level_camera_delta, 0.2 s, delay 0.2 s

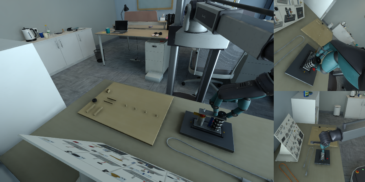R 277 332 301, -2 100 5, -87 -4 49, 22, tips 11 28 122, 23 66 123, 6 64 122, -8 29 67, -17 31 57. Base. Camera 443, -3 59 81, 100 6 0

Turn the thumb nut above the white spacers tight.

R501500501500403500501t501501500i500500500m500503500l500499501 B500500500
